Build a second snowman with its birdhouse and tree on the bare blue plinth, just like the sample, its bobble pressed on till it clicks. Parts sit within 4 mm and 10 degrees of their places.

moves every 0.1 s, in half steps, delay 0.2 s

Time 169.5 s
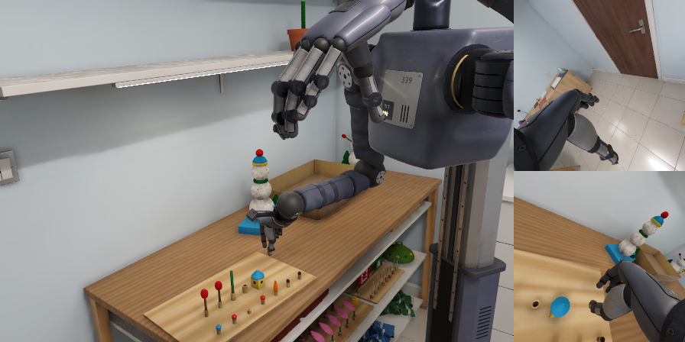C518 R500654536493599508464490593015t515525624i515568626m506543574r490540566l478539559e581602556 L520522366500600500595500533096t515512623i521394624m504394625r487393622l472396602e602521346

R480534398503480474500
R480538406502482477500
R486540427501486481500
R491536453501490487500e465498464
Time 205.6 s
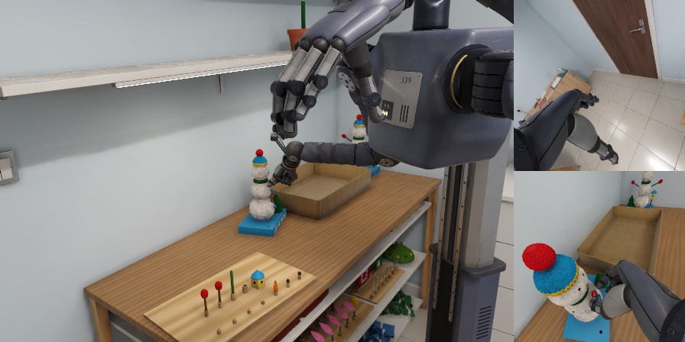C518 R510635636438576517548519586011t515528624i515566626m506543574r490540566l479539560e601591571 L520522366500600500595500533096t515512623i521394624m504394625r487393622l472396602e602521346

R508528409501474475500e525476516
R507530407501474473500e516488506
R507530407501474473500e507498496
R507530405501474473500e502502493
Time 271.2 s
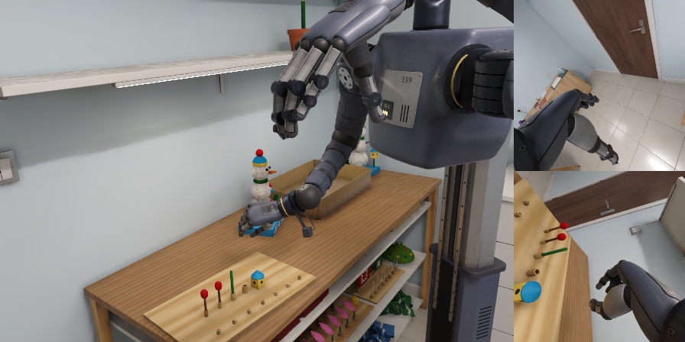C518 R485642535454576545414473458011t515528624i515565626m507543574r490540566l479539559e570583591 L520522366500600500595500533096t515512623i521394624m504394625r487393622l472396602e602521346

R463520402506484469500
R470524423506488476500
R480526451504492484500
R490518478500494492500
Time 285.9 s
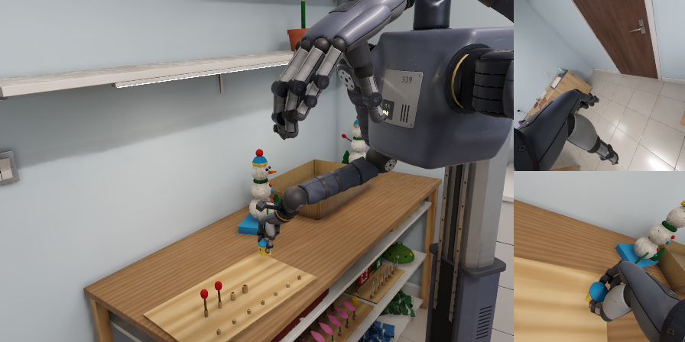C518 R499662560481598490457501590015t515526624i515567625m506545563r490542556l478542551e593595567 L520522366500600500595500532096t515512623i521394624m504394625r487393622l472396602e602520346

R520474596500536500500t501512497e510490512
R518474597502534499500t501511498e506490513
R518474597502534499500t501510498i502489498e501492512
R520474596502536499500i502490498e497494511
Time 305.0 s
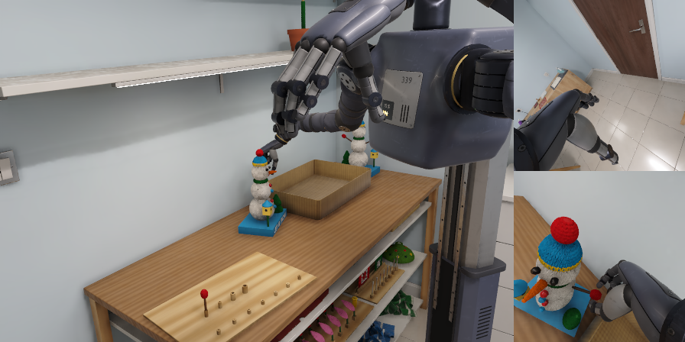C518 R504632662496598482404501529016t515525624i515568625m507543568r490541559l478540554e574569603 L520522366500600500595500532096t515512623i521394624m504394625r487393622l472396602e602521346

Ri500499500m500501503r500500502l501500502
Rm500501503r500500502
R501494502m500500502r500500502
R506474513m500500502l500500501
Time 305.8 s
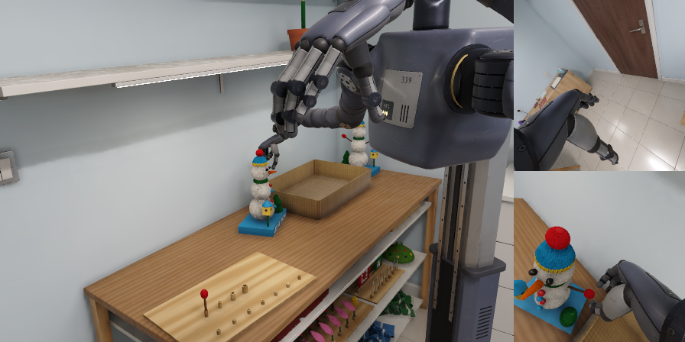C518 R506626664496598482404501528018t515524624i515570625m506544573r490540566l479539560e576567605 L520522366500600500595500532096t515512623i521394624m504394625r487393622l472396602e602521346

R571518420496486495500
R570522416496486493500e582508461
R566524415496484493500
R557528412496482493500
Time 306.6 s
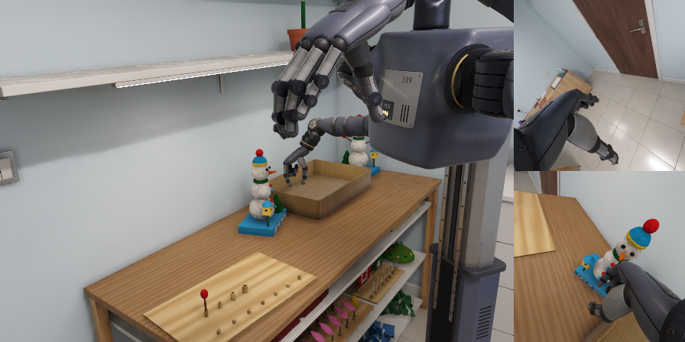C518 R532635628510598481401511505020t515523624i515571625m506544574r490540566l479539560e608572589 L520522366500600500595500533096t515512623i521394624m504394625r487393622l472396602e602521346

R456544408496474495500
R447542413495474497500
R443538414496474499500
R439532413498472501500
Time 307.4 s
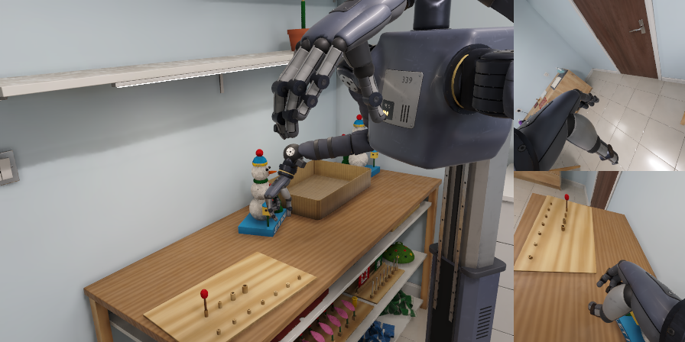C518 R513651589521596483407514465020t515523624i515571625m506544574r490540566l479539560e598582585 L520522366500600500595500533096t515512623i521394624m504394625r487393622l472396602e602521346

R433510415500472506500
R436506410502472506500
R441502406502472506500
R446496403500472508500
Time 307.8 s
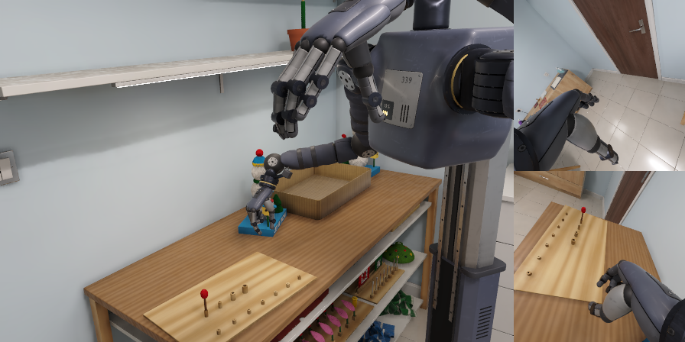C518 R498654571521597488416512447020t515523624i515571625m506544574r490540566l479539560e585587585 L520522366500600500595500533096t515512623i521394624m504394625r487393622l472396602e602521346

R454494401501470510500
R460490399501470512500
R461486397501470512500
R461486397501470512500e448522462
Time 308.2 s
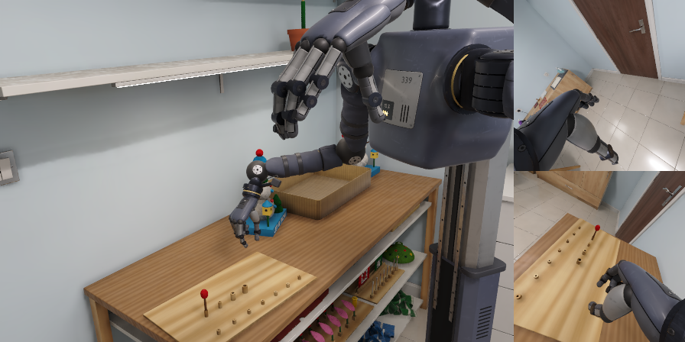C518 R487654550518598494429508430020t515523624i515571625m506544574r490540566l479539560e572591581 L520522366500600500595500533096t515512623i521394624m504394625r487393622l472396602e602521346

R458488400502470514500
R456490400502470516500
R452492401502470516500
R449494404502470516500
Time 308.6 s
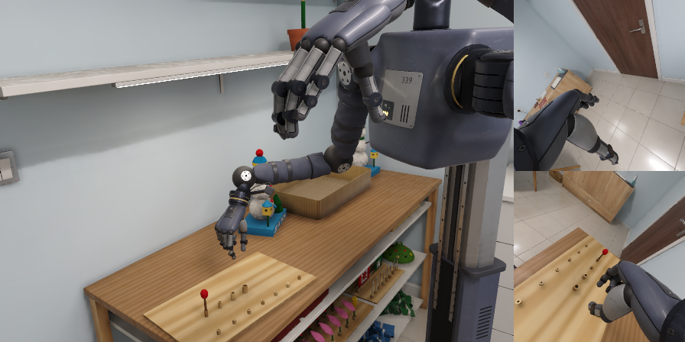C518 R477651528509600498446503416020t515523624i515571625m506544574r490540566l479539560e560596574 L520522366500600500595500533096t515512623i521394624m504394625r487393622l472396602e602521346

R447496405503472518500
R445498405503472520500
R446500411503472520500
R459508433504478515500
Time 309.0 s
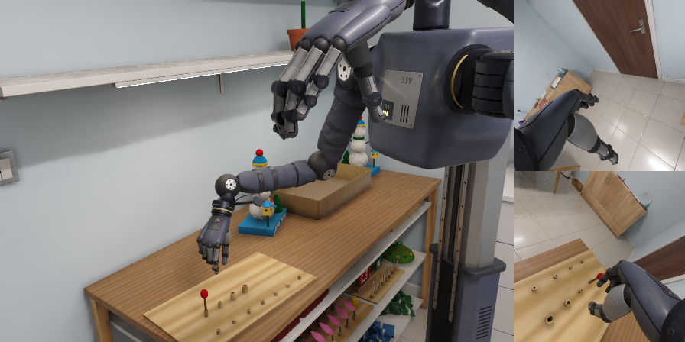C518 R466650507496600502466500406020t515523624i515571625m506544574r490540566l479539560e546598564 L520522366500600500595500533096t515512623i521394624m504394625r487393622l472396602e602521346

R474514457503486510500
R488512480499492504500
R496504495
hold
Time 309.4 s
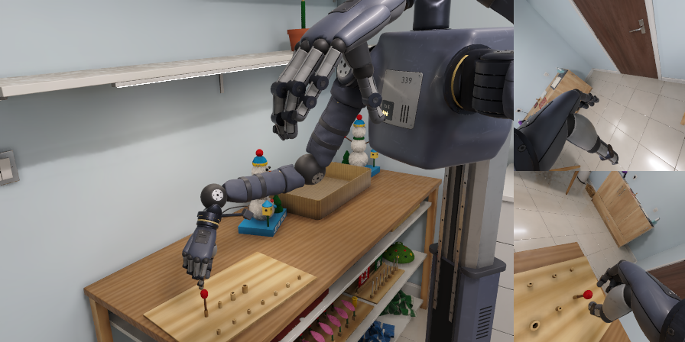C518 R457652494487599503480501402020t515523624i515571625m506544574r490540566l479539560e536597553 L520522366500600500595500532096t515512623i521394624m504394625r487393622l472396602e602521346

hold
hold
hold
hold
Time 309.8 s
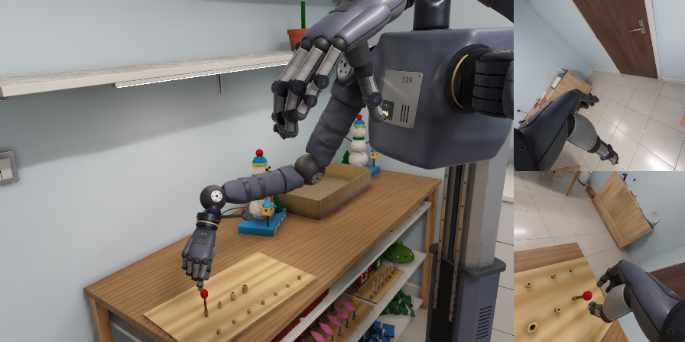C518 R457652494486599502481500402020t515523624i515571625m506544574r490540566l479539560e535597553 L520522366500600500595500532096t515512623i521394624m504394625r487393622l472396602e602521346

hold
R501518502
R500534500t500504500i500496500
R500538500t500505500i500495500
R498532499i500495500
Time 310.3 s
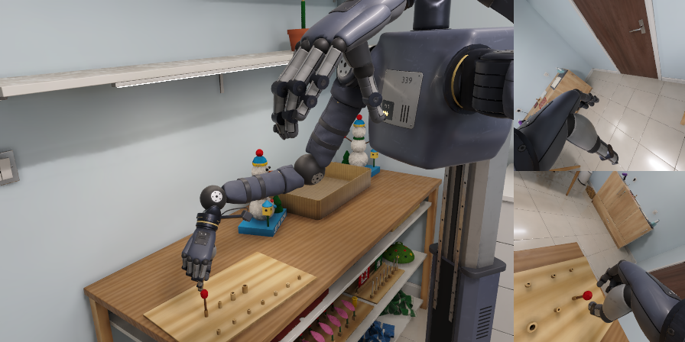C518 R457654494486599502481500402020t515523624i515571625m506544574r490540566l479539560e535597552 L520522366500600500595500532096t515512623i521394624m504394625r487393622l472396602e602521346

R500520500t500504500i500495500
Ri500495500
Rt499503500i500494500
Rt499503500i500494500
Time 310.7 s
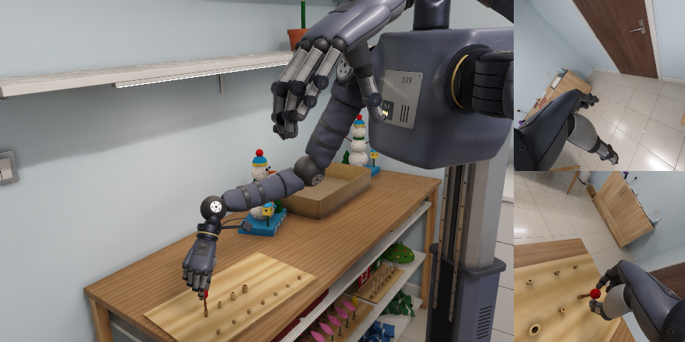C518 R457660494487599502481500402012t515528624i515565626m506544574r490540566l479539560e535597550 L520522366500600500595500533096t515512623i521394624m504394625r487393622l472396602e602521346

Rt500504500
Rt501503499i501496498
Rt501507498i501492497m500500497r500501498l500500498
Rt501511497i502488496r500500497l501500497
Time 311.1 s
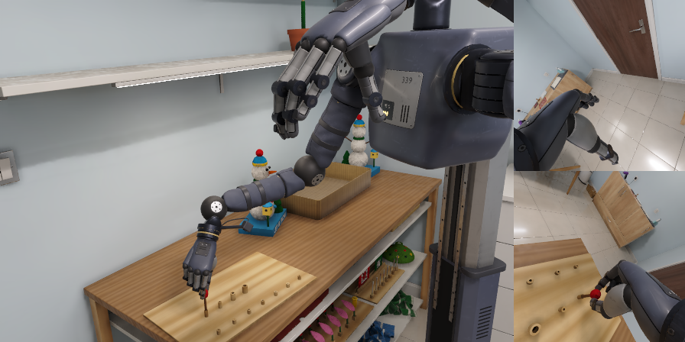C518 R457660494486599502481500402007t515530625i515560626m506544574r490540566l479539560e535597550 L520522366500600500595500533096t515512623i521394624m504394625r487393622l472396602e602521346

R500496500i502489496m500500497r500500497
R500480500t501511497i502488496m500500497r500500497l501501497e506502500
R501462504502502501500m500500497r500500497
R505458517506504500500i502489497m500500497r500500497l500500498
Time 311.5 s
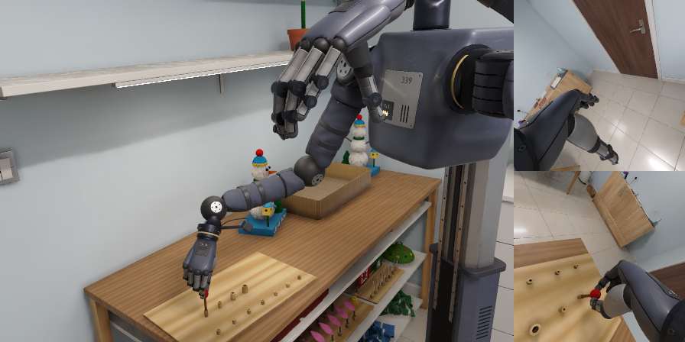C518 R457660494486599502481500402006t515530624i516559625m506544571r491540563l479539557e535597550 L520522366500600500595500533096t515512623i521394624m504394625r487393622l472396602e602521346

R511462539510506499500m500500497r500500497l500500498
R518472566518510499500
R525478589525512499500i501489496m500500497r499501498l500501498
R527480598527514499500
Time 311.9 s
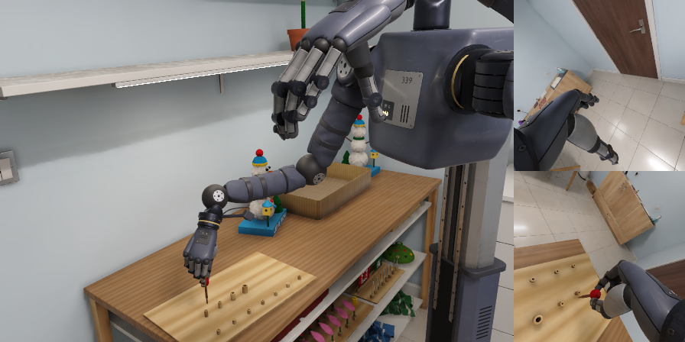C518 R458652498486599507478504403006t515531624i516559626m507544568r491540560l479540554e537597555 L520522366500600500595500532096t515512623i521394624m504394625r487393622l472396602e602521346

R525480599527514501500t502512497m500500497r500501498l500501498
R525480597529514500500
R527480596529516498500e527484546
R527482598529516498500m500501499r499502499e527484544
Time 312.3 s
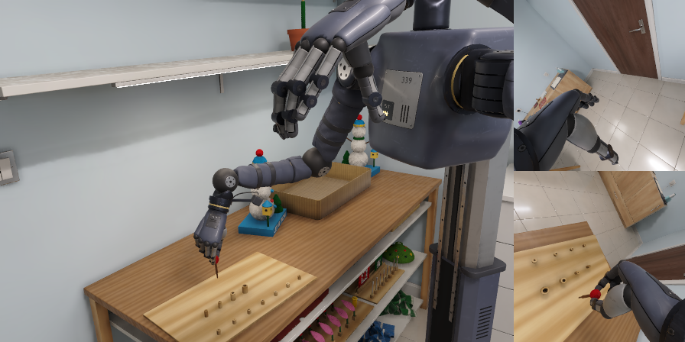C518 R464647519488596527468522408006t515530624i516559626m507544564r490541557l479541552e543595567 L520522366500600500595500532096t515512623i521394624m504394625r487393622l472396602e602521346

R525482599529514498500e525480545
R525480599529514500500
R525482599529514500500
R527482598529516498500
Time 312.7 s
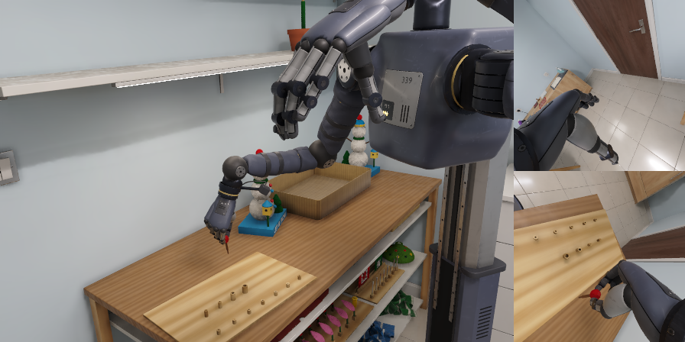C518 R469643541492588547459540418007t515531624i516559626m507545563r490543556l478541551e549591578 L520522366500600500595500532096t515512623i521394624m504394625r487393622l472396602e602521346

R525482597529516498500
R525482597527514501500
R525482599529514500500
R525482599529514498500
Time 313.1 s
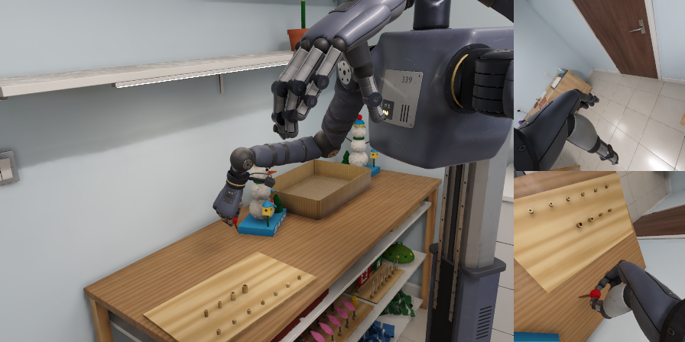C518 R475638563499576565450556433007t515531624i516559626m507545563r490543556l478541551e554585587 L520522366500600500595500532096t515512623i521394624m504394625r487393622l472396602e602520346

R525482599529516498500e521476530
R523482599529516500500
R523482599529516500500
R523482597527516499500
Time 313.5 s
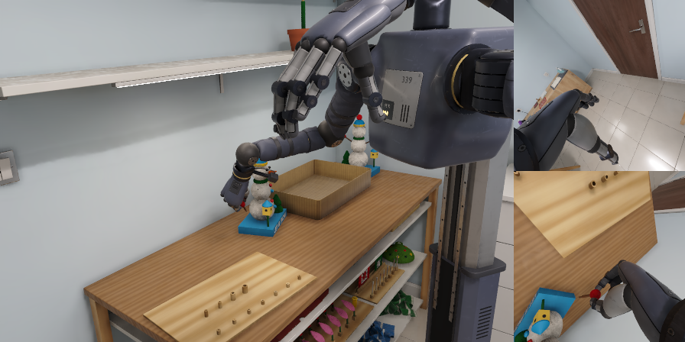C518 R481634585506561579444568452007t515531624i516559626m507545563r490543556l478541551e558579595 L520522366500600500595500533096t515512623i521394624m504394625r487393622l472396602e602521346

R523486591525514499500
R519496576519510501500
R514506552510506499500
R507506527
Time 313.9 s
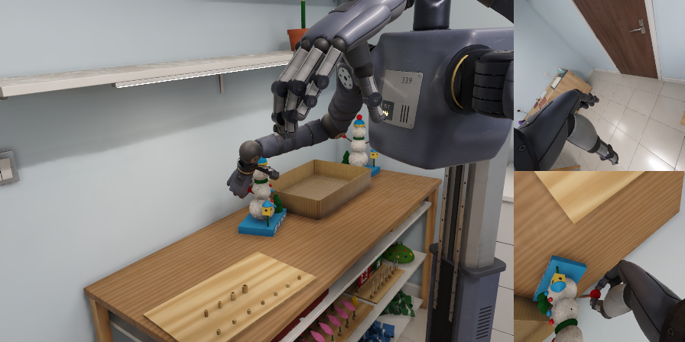C518 R486630606516545588440575473007t515531624i516559626m507545563r490543556l478541551e562573601 L520522366500600500595500532096t515512623i521394624m504394625r487393622l472396602e602521346

R502500508502500499500
R500500500
hold
R500500500
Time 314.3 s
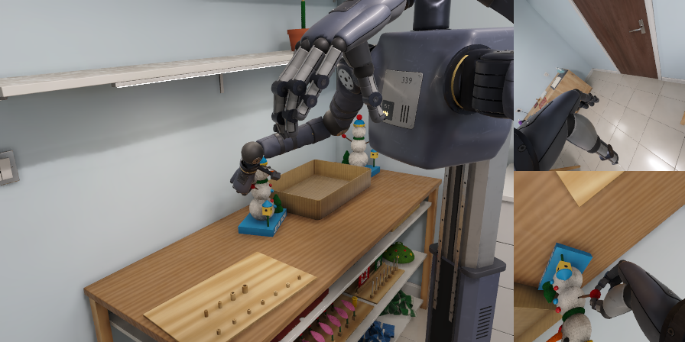C518 R488630614519540590439576478007t515531624i516559626m507545563r490543556l478541551e564572602 L520522366500600500595500532096t515512623i521394624m504394625r487393622l472396602e602521346

hold
hold
R499502502502502499500
R497504505
R500506506501502498500
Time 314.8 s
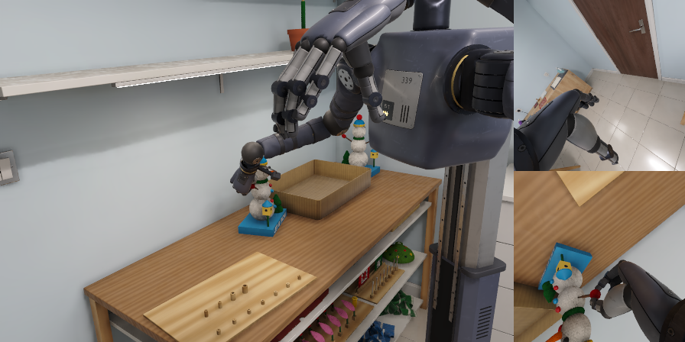C518 R488630614519540590439577478007t515531624i516559626m507545563r490543556l478541551e564572602 L520522366500600500595500532096t515512623i521394624m504394625r487393622l472396602e602521346

R502506506
R502504508
R502504508
R502502506
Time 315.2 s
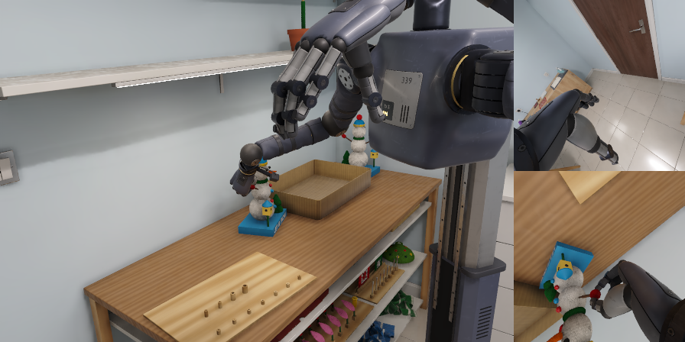C518 R488631615520539590440578480007t515531624i516559626m507545563r490543556l478541551e563572601 L520522366500600500595500532096t515512623i521394624m504394625r487393622l472396602e602521346

hold
hold
hold
hold
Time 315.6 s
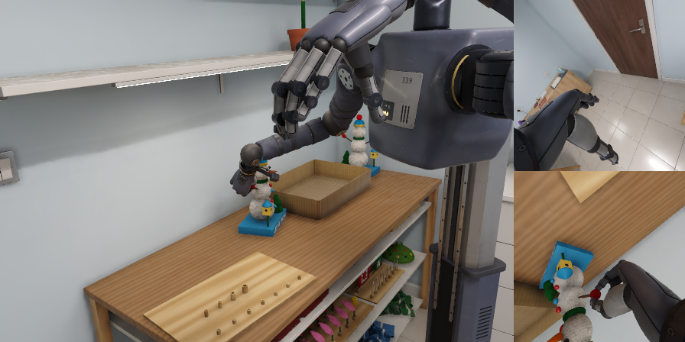C518 R488631615520539590440577480007t515531624i516559625m507545563r490543556l478541551e563572602 L520522366500600500595500533096t515512623i521394624m504394625r487393622l472396602e602521346

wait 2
R499500498
R497498497
R498500499
R499502502
R501502504
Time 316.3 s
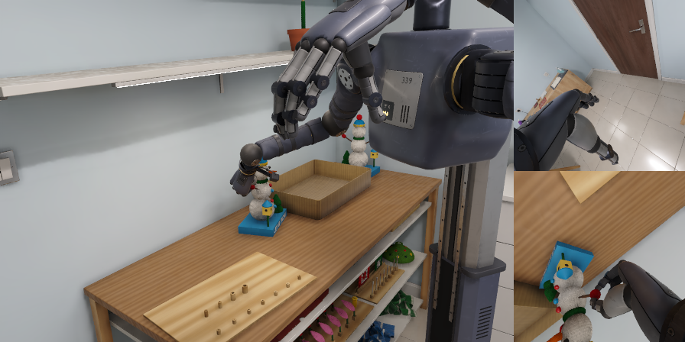C518 R488631615520539590440578480007t515531624i516559625m507545563r490543556l478541551e563572601 L520522366500600500595500532096t515512623i521394624m504394625r487393622l472396602e602521346

R503502503
R501502504
hold
R500500500
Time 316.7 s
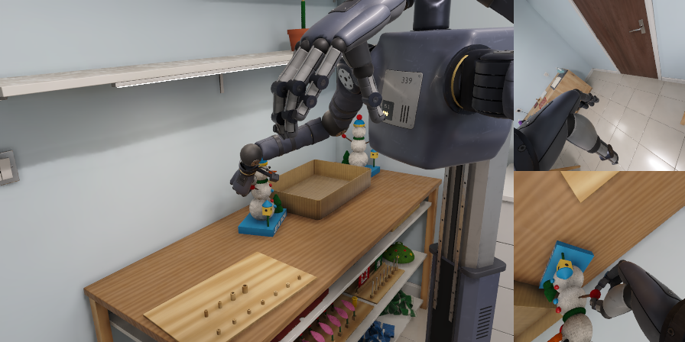C518 R488632616520539590440578480007t515531624i516559625m507545563r490543556l478541551e563572602 L520522366500600500595500532096t515512623i521394624m504394625r487393622l472396602e602521346

hold
hold
hold
R501502504
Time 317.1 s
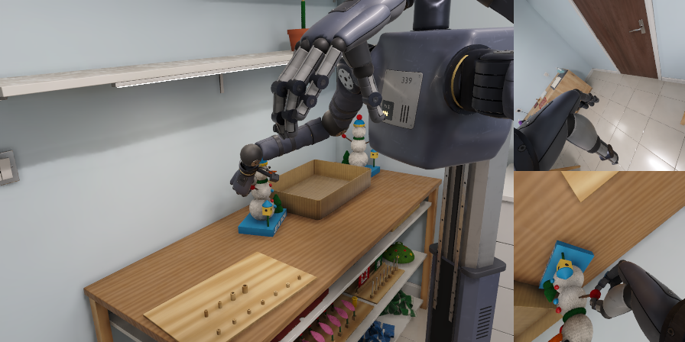C518 R488632616520539590440578480007t515531624i516559625m507545563r490543556l478541551e563572602 L520522366500600500595500532096t515512623i521394624m504394625r487393622l472396602e602521346

R503504510
R505506511
R505504509t502509498i501492498
R502504506t501503499i501497499
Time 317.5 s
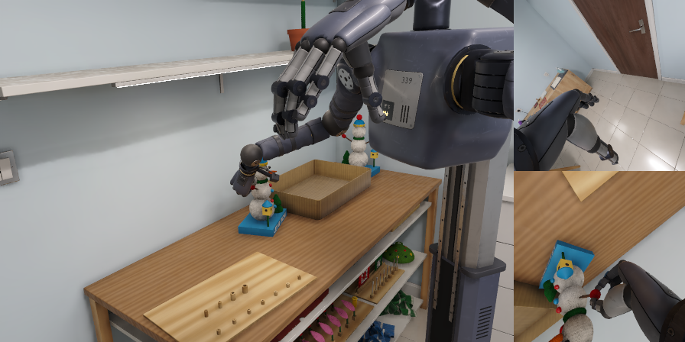C518 R488632617520539590440578480007t515531624i516559625m507545563r490543556l478541551e563572602 L520522366500600500595500532096t515512623i521394624m504394625r487393622l472396602e602521346

R501502504t500499500i500501500
Rt500498500i500502500
Rt499497500i499503500
Rt500496500i500504500
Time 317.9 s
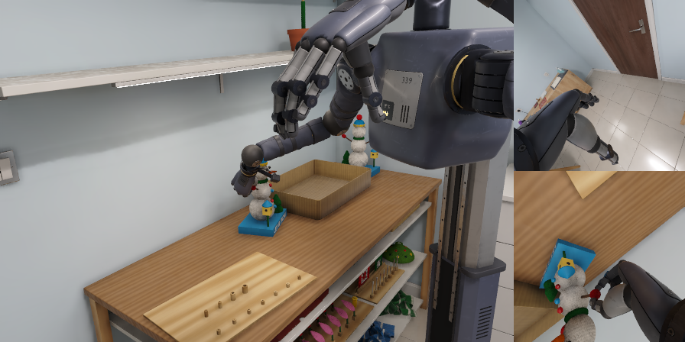C518 R489633618520539590440578480008t516530624i516560626m507545563r490543556l478541551e564571602 L520522366500600500595500533096t515512623i521394624m504394625r487393622l472396602e602521346

Rt500496500i500507500m500499505r500498504l500500503
Rt500498500m500499504r500499504l500499503
Rm500499507r500500505l501498506
Rm499500506r500499505
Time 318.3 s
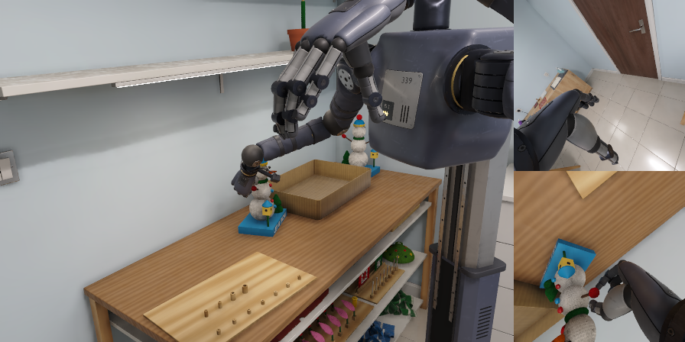C518 R489633618520539590440578480015t515525624i516565626m507545564r490542557l478541552e564571602 L520522366500600500595500533096t515512623i521394624m504394625r487393622l472396602e602521346

Rm500500502r500499505l500500503
Rm500500502r500499503l500500502
R499498496m500500502r500500502
R494488479
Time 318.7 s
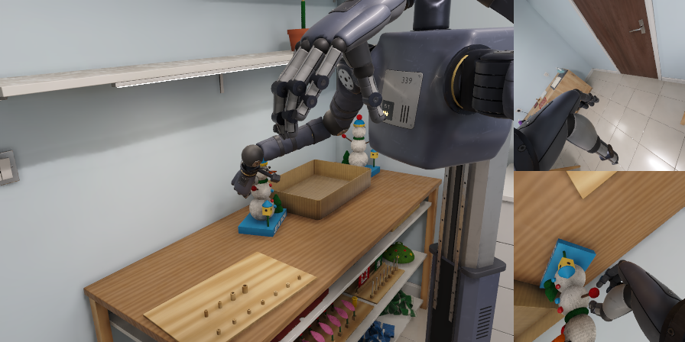C518 R489633618520539590440578480017t515525624i516569626m506544571r490541564l479539558e564571602 L520522366500600500595500532096t515512623i521394624m504394625r487393622l472396602e602521346

R486480456t500496500i500503500m500500502r500500501l501500501
R470480444t500488500i500512500
R454482440t500480500i499519500
R441486437t500476500i499524499
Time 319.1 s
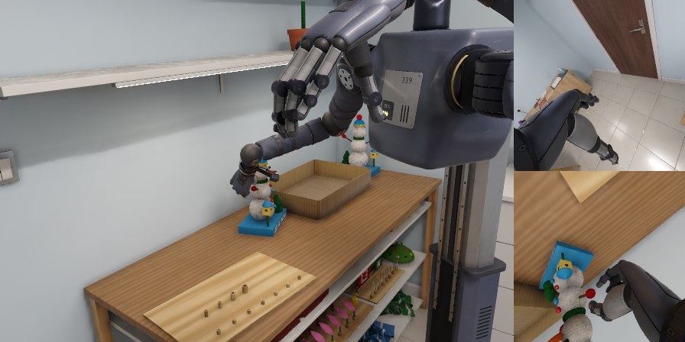C518 R488631614520539590440577480018t515524624i516570626m506544573r490540566l479539559e562572601 L520522366500600500595500532096t515512623i521394624m504394625r487393622l472396602e602521346

R433490438t500478500i500524498
R430492436t500483498i500516498
R433490440
R446492448
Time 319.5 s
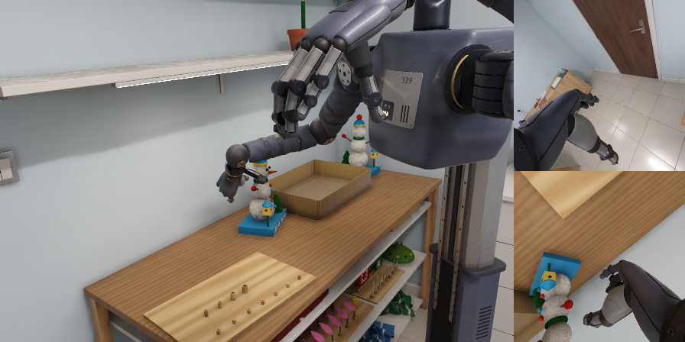C518 R476628600520539590440578480059t515497625i515598625m506544574r490540566l479539560e550578594 L520522366500600500595500533096t515512623i521394624m504394625r487393622l472396602e602521346

R461494463
R480498481
hold
hold
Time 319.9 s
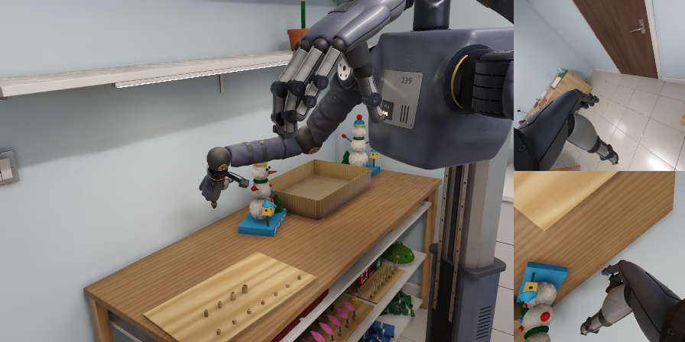C518 R464626590521539590440578480071t515488623i515605624m506544574r490540566l479539560e538582584 L520522366500600500595500533096t515512623i521394624m504394625r487393622l472396602e602521346

hold
hold
R500498500
hold
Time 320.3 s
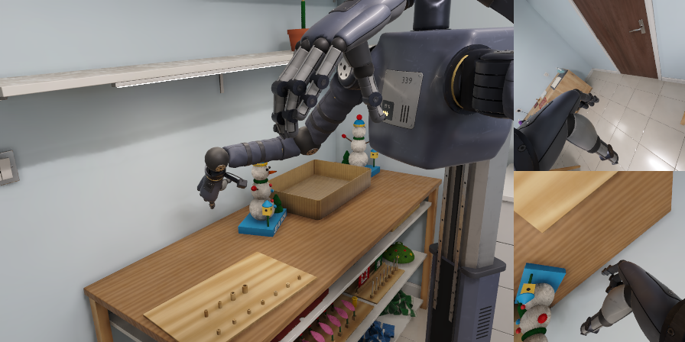C518 R463626589520539590440578480072t515488623i515605624m506544574r490540566l479539560e537582584 L520522366500600500595500532096t515512623i521394624m504394625r487393622l472396602e602521346

hold
hold
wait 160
R503500472
R505500443
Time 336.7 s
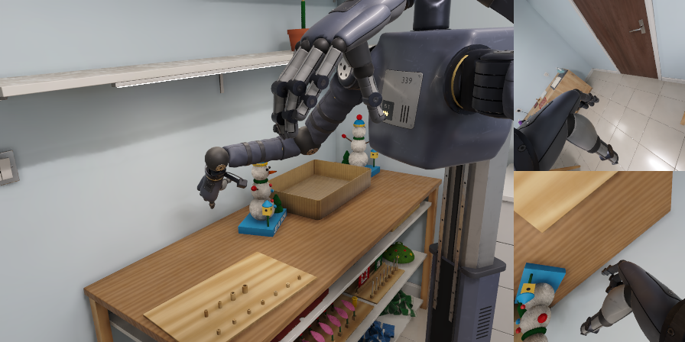C518 R463626589520539590440578480072t515488623i515605624m506544574r490540566l479539560e537582584 L520522366500600500595500532096t515512623i521394624m504394625r487393622l472396602e602521346

R505500422
R507500419
R506500432
R503500451
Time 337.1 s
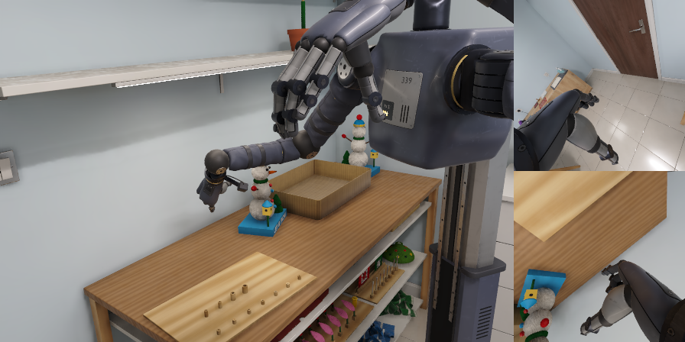C518 R464626579520539590440577480072t515488623i515605624m506544574r490540566l479539560e535585579 L520522366500600500595500533096t515512623i521394624m504394625r487393622l472396602e602521346

R502502477
R500500494
hold
hold
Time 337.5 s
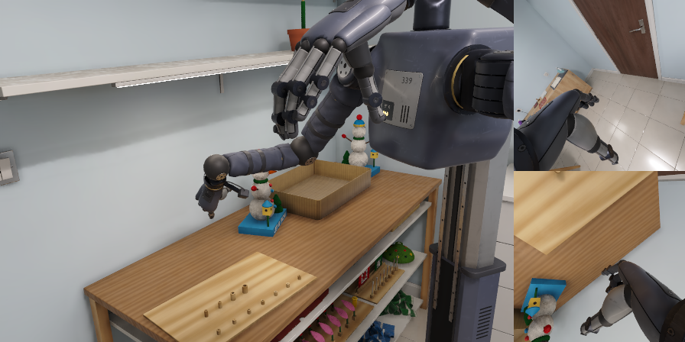C518 R465626568520539590440577480072t515488623i515605624m506544574r490540566l479539560e533588573 L520522366500600500595500533096t515512623i521394624m504394625r487393622l472396602e602521346

hold
hold
hold
hold
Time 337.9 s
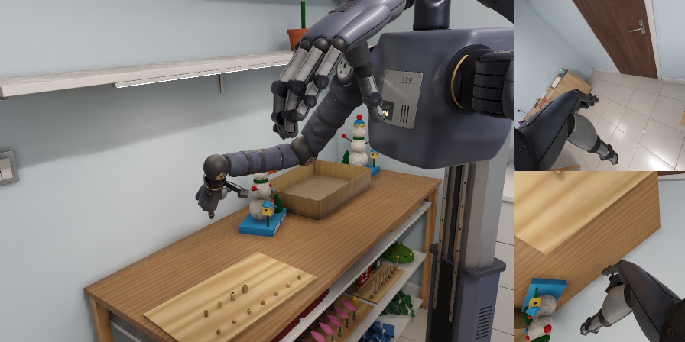C518 R465626568520539590440578480072t515488623i515605624m506544574r490540566l479539560e533588573 L520522366500600500595500532096t515512623i521394624m504394625r487393622l472396602e602521346

hold
hold
hold
hold
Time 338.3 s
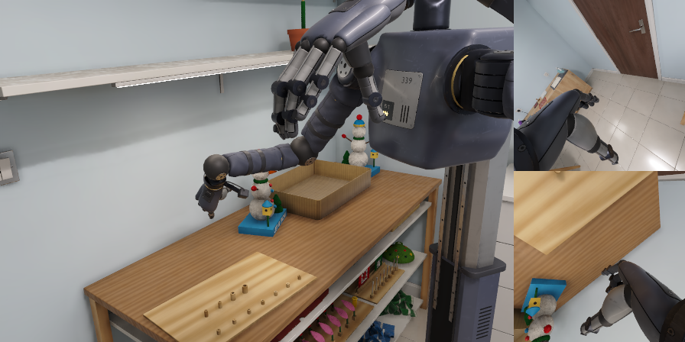C518 R465626568520539590440577480072t515488623i515605624m506544574r490540566l479539560e533588573 L520522366500600500595500532096t515512623i521394624m504394625r487393622l472396602e602521346

hold
hold
hold
hold
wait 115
done
